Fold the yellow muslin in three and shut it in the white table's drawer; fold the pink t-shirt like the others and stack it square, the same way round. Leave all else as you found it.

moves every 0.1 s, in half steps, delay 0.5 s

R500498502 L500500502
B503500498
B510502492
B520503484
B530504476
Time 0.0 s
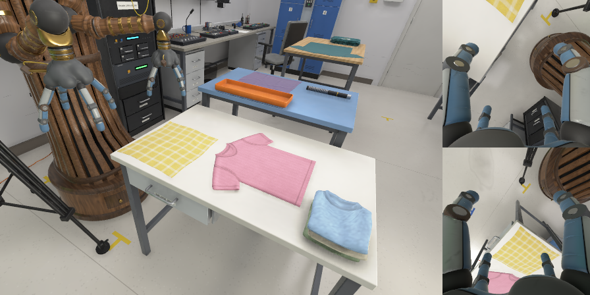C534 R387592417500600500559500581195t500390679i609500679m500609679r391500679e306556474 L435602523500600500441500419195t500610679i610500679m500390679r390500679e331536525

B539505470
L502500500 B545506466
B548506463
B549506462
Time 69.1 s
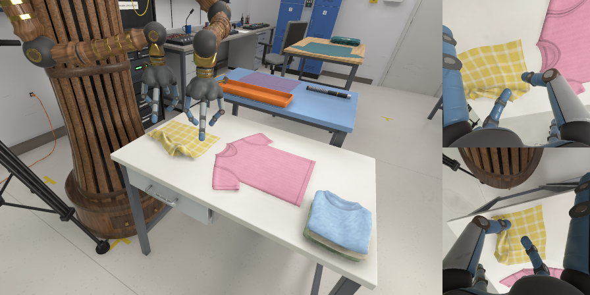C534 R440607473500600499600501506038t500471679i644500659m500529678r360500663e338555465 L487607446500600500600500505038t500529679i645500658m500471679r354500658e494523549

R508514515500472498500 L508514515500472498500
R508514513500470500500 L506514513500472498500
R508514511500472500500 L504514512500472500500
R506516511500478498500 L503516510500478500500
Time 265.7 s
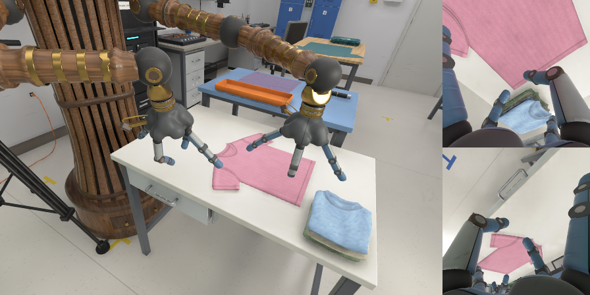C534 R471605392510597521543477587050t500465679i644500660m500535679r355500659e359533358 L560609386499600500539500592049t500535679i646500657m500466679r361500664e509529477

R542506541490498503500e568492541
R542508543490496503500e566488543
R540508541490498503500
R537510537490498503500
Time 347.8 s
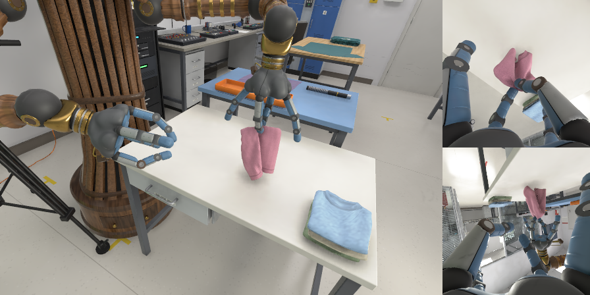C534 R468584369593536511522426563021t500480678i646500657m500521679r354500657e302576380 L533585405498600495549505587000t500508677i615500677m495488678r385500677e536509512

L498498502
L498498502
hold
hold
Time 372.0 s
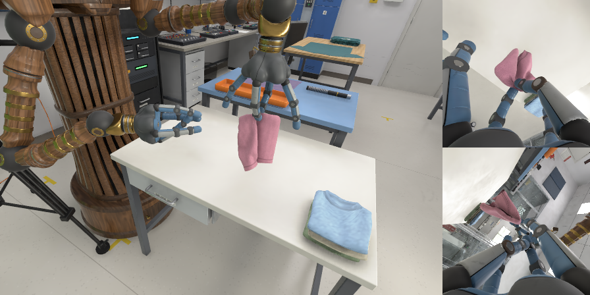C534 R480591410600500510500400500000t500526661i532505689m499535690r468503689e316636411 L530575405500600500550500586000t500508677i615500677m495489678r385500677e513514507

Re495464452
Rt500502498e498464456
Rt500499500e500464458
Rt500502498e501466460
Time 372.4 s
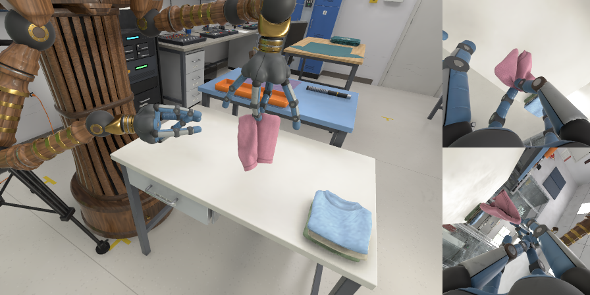C534 R480591410600500510500400500000t500527661i532505689m499536690r468503689e312627397 L530575405500600500550500586000t500508677i615500677m495489678r385500677e513514507

Rt500502498e503466461
Rt500501499e503466465
Rt500501499e503466465
Re506468467
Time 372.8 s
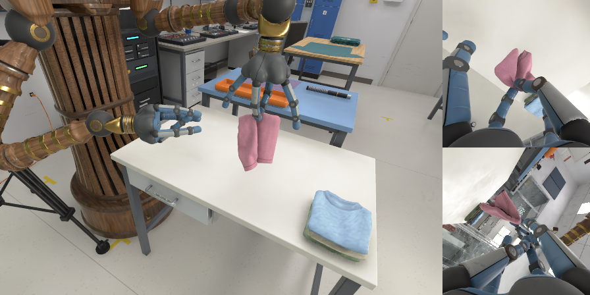C534 R480591410600500510500400500000t500528661i532505689m499536690r468503689e311619387 L530575405500600500550500586000t500508677i615500677m495489678r385500677e513514507

Re506468467
Re508464467
Re508464467
Re510464468
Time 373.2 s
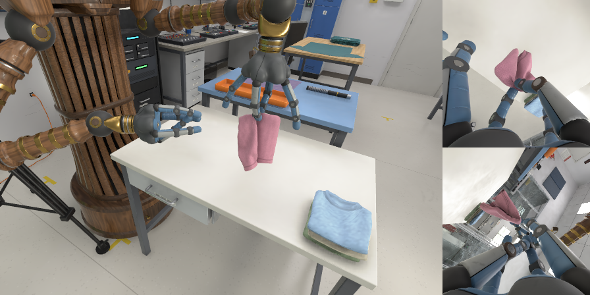C534 R480591410600500510500400500000t500527661i532505689m499536690r468503689e310611379 L530575405500600500550500586000t500508677i615500677m495489678r385500677e513514507

Re512462468
Re510466472
hold
hold
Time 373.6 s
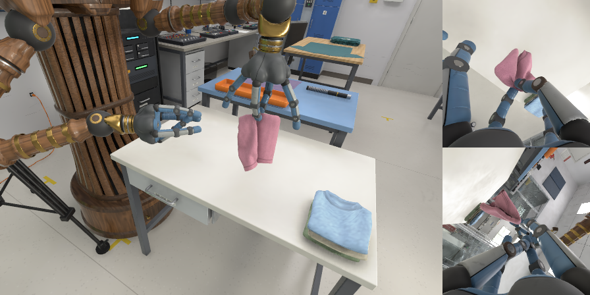C534 R480591410600500510500400500000t500527661i532505689m499536690r468503689e311604372 L530575405500600500550500586000t500508677i615500677m495489678r385500677e513514507

Re504498497
hold
hold
Rt500490507i507495501
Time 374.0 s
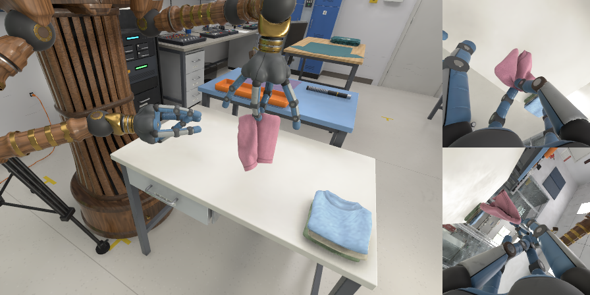C534 R480591410600500510500400500000t500527661i532505689m499536690r468503689e313596365 L530575405500600500550500586000t500508677i615500677m495489678r385500677e513514507

hold
Rt500490507i507496500
Rt500494502i507499500
Rt500488507i507500500
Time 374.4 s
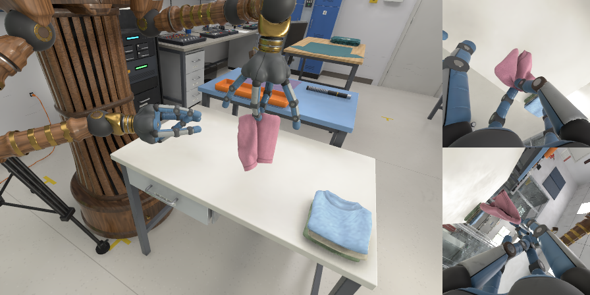C534 R480591410600500510500400500000t500527661i532505689m499536690r468503689e313595364 L530575405500600500550500586000t500508677i615500677m495489678r385500677e513514508

Rt500483510i509500500
Rt500478512i510500500
Rt500480509i511500500
Rt500482506i513500501
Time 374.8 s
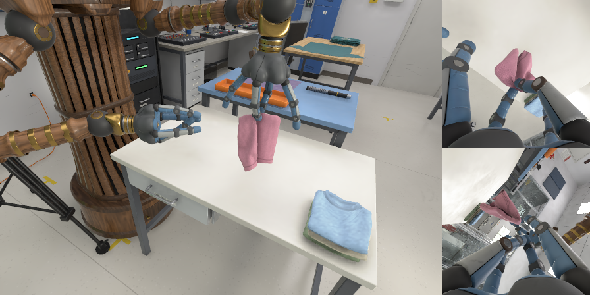C534 R480591410600500510500400500000t500517668i538500690m499533690r468503689e313595365 L530575405500600500550500586000t500508677i615500677m495489678r385500677e513514508

Rt500482505i513500500
Rt500481505i513500500
Rt500479504i511500499
Rt500478503i512500499
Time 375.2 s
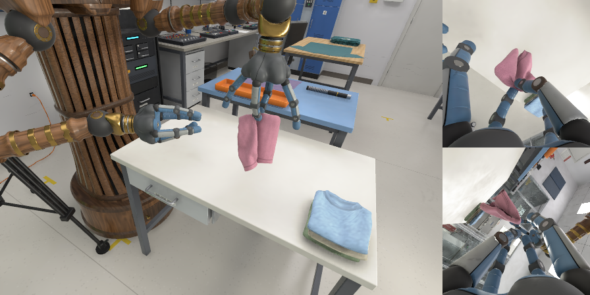C534 R480591410600500510500400500015t500498679i548500690m499533690r468503689e313595365 L530575405500600500550500586000t500508677i615500677m495489678r385500677e513514508

R503496504500502500500t500477502i511500499 L498494502500496500500
R509494505500506500500t500474501i512500498 L498488500500494500500
R517492506500510500500t500474500i511500498 L498482500500490500500
R523490509500512500500t500475498i511500498 L498478500500486500500
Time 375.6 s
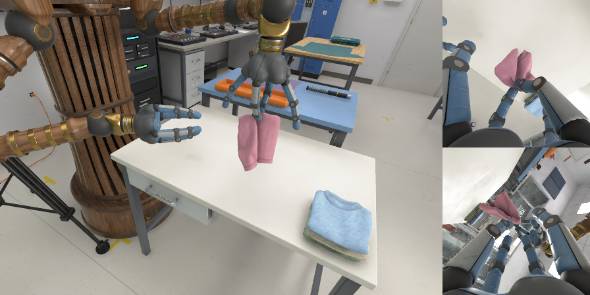C534 R480591410600500510500400500040t500474687i563500690m499533690r468503689e313595365 L530575405500600500550500586000t500508677i615500677m495489678r385500677e513514508

R528488510500516500500t500475496i511500497e553522501 L498476498498484500500
R530486510500518500500t500476495i511500497 L498476498498484500500
R530486510500520500500t500475493i511500497 L498476498500484500500
R530486510500520500500t500476492i512500496 L498476498500484500500
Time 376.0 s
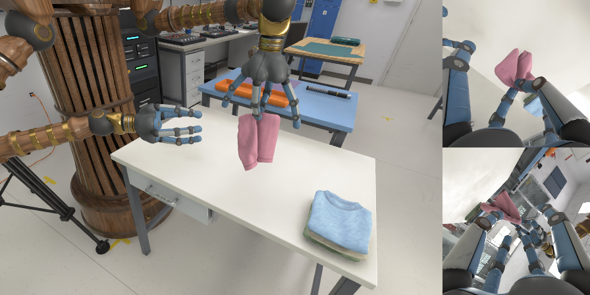C534 R481590410600500508500400500070t500444690i577500689m499533690r468503689e314596365 L530574404500600500548500587000t500508677i615500677m495489678r385500677e512514507

R530486510500518500500t500476490i511500496 L498476498500484500500
R530488510500518502500t500477489i510500496 L498474498500484500500
R530488510500520502500t500478487i511500495 L496474499500484500500
R532486510500520500500t500480486i511500495 L498476500500486500500e490488487
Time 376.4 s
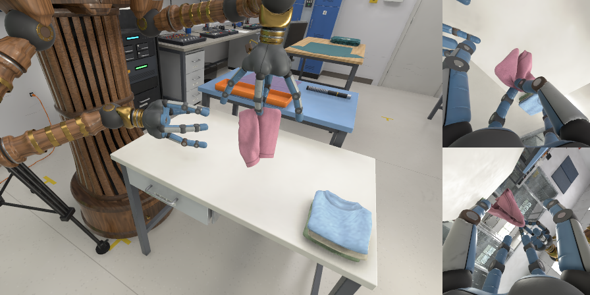C534 R487588411600500497500400500104t500410687i591500686m499533690r468503689e325600365 L530569404500600500538500593000t500508677i615500677m496489678r385500677e511511506

R532486510500520500500t500483487i511500495e574528528 L498482500500488500500e493490491
R531486508500520500500t500484486i511500494e574524528 L498488500500492500500e495496491
R530488510500518500500t500490491i511500494 L498494502
R530488510500518500500
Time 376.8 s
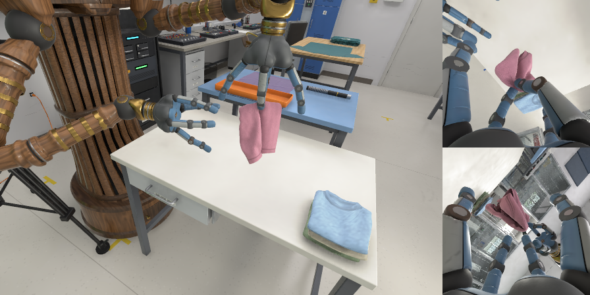C534 R493586412599501483501400500135t500378675i604500681m499533690r468503689e339607369 L530564402500600500526500597000t500508677i615500677m496488678r385500677e510509504

R529488508500518500500t500500499
R525488507500516500500t500502501
R517490506500512500500t500501500
R509492505500508498500t500498498
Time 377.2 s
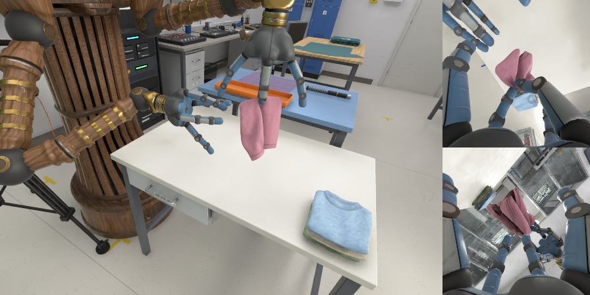C534 R500583413595502469502400499160t500354657i617500675m499533690r468503689e355613375 L529561402500600500517500599000t500508677i615500677m496488678r385500677e508506503

R503496504
Rt500496497
hold
Rt500500501
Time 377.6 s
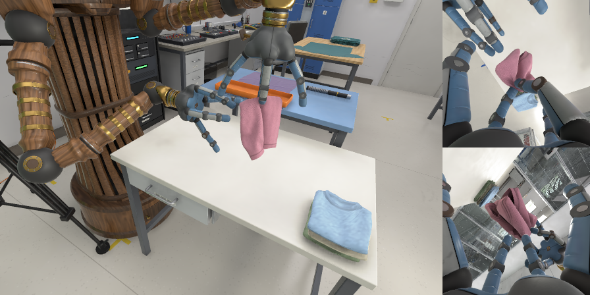C534 R507581414590503457503400498163t500351654i625500671m499533690r468503689e369617382 L529560402500600500517500599000t500508677i615500677m496488678r385500677e508506503

Rt500502502
Rt500503502
hold
Rt500499499
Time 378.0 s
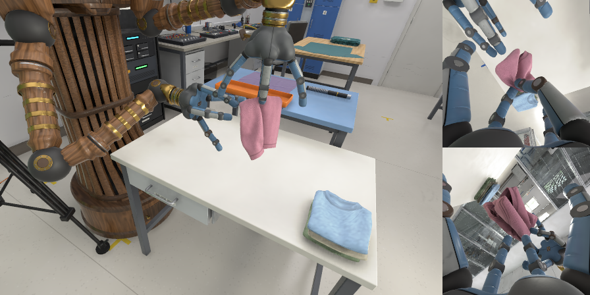C534 R508580414589503454502400498164t500349653i625500671m499533690r468503689e373617384 L529560402500600500517500599000t500508677i615500677m496488678r385500677e508506503

Rt500497498 L501498504
hold
Rt500501500 L498498502
Rt500502501
Rt500501500
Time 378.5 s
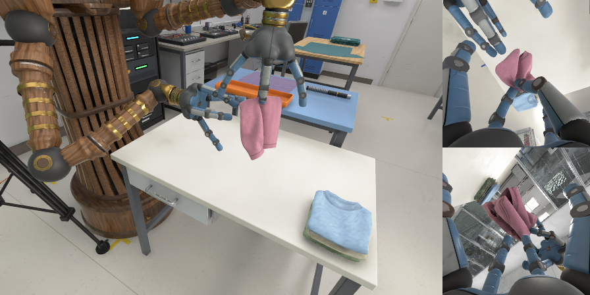C534 R508580414589503454502400498162t500352655i625500671m499533690r468503689e373617384 L529560402500600500517500599000t500508677i615500677m496488678r385500677e508506503

Rt500498498
Rt500496497
hold
hold
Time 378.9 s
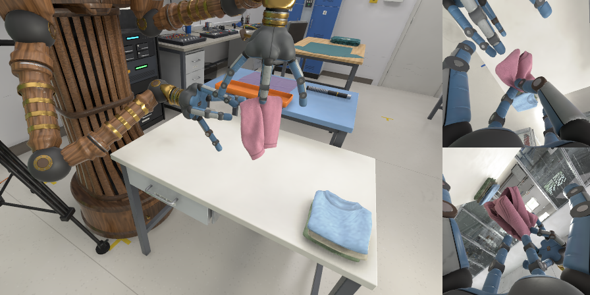C534 R508580414589503454502400498164t500349653i625500671m499533690r468503689e373617384 L530560402500600500517500599000t500508677i615500677m496488678r385500677e509506503

Rt500502501
hold
Rt500501500
Rt500498498
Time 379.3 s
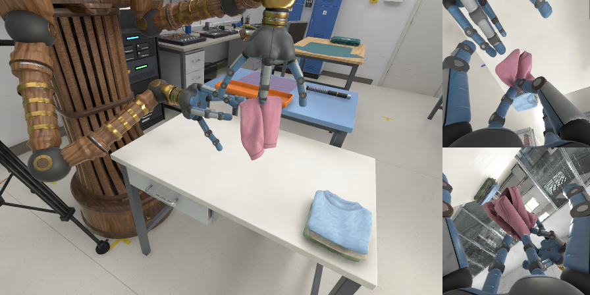C534 R508580414589503454502400498164t500350653i625500671m499533690r468503689e373617384 L530560402500600500517500599000t500508677i615500677m496488678r385500677e509506503

hold
Rt500496497
hold
hold
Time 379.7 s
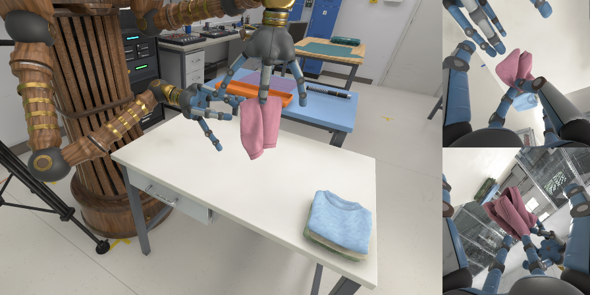C534 R508580414589503454502400498162t500351654i625500671m499533690r468503689e373617384 L530560402500600500517500599000t500508677i615500677m496488678r385500677e509506503

Rt500502502
hold
hold
hold
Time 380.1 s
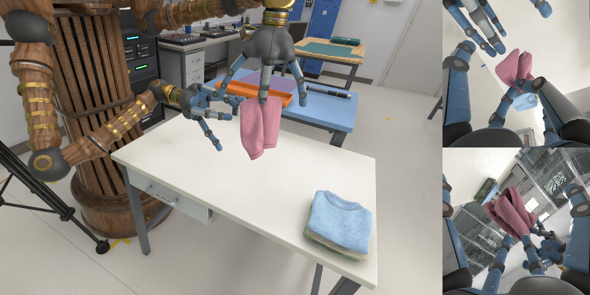C534 R508580414589503454502400498164t500349653i625500671m499533690r468503689e373617384 L530560402500600500517500599000t500508677i615500677m496488678r385500677e509506503

Rt500500499
hold
Rt500499499
Rt500497498
hold
Rt500501500
Rt500502502
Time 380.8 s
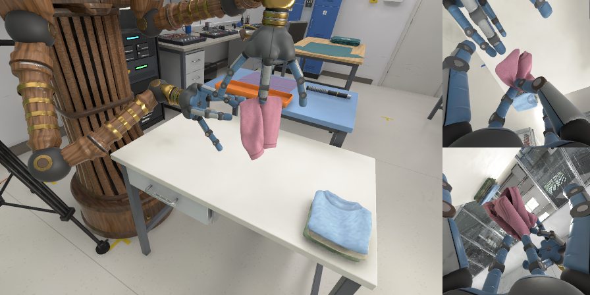C534 R508580414589503454502400498163t500351654i625500671m499533690r468503689e373617384 L530560402500600500517500599000t500508677i615500677m496488678r385500677e509506503

Rt500501501m500502500r497499500
Rt500499499m501507500r493497501
Rt500500499r493497500
Rm501507500r493498500
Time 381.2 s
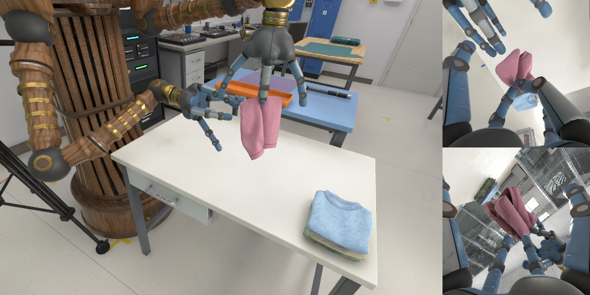C534 R508580414589503454502400498165t500349652i625500671m499533690r468503689e373617384 L530560402500600500517500599000t500508677i615500677m496488678r385500677e509506503

Rt500499499m500510501r493499500
Rm500512501r492499500
Rm500513501r491500500
Rm500513501r490500500
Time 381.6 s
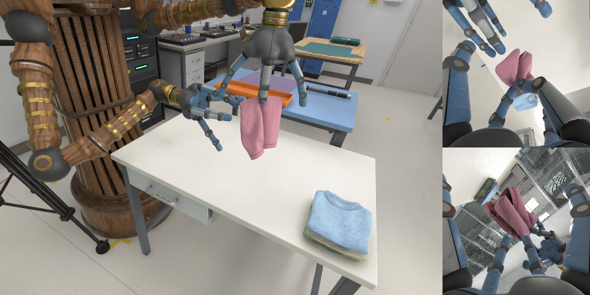C534 R508580414589503454502400498167t500350653i625500671m500537690r464502690e373617384 L530560402500600500517500599000t500508677i615500677m496488678r385500677e509506503

Rm500513500r488500501
Rm500512500r487500501
Rm500511499r487500500
Rm500512499r490500499
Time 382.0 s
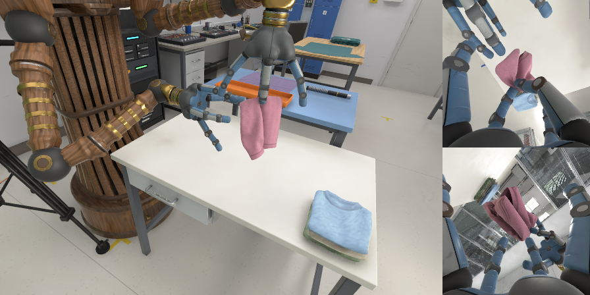C534 R508580414589503454502400498180t500349652i625500671m500548690r456500690e373617384 L530560402500600500517500599000t500508677i615500677m496488678r385500677e509506503

Rm500512499r490500499
Rm500512498r488500499
R499498504500498500500m500511498r488500499
R497498508498494500500m500511498r488500498
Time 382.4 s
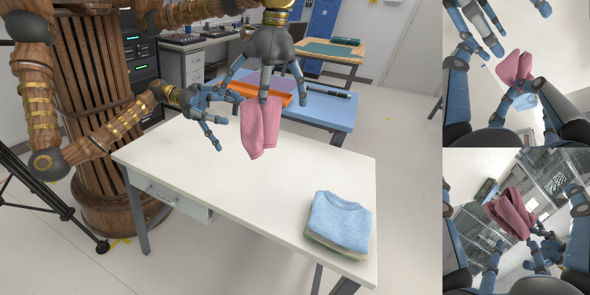C534 R508580414589503454502400498195t500349652i625500671m500564691r441500690e373617384 L530560402500600500517500599000t500508677i615500677m496488678r385500677e509506503

R496498513498490500500m500513497r489500498
R494496517500484500500m500512497r489500498
R493496521500480498500m500511497r488500497e474484473
R493498523500480498500m500512496r489500497
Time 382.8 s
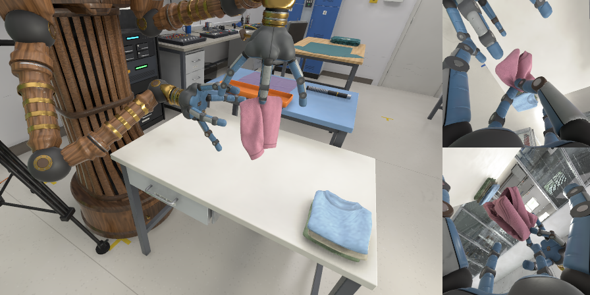C534 R508580414589503454502400498195t500349652i625500671m500578689r428500689e373617384 L530560402500600500517500599000t500508677i615500677m496488678r385500677e509506503

R493498523500478500500t500502502m500511496r490500497
R493496523500478500500t500506504m500511496r489500496
R493496521500478498500t500506504m500511495r489500496
R493496523500478498500t500505503m500511495r489500496
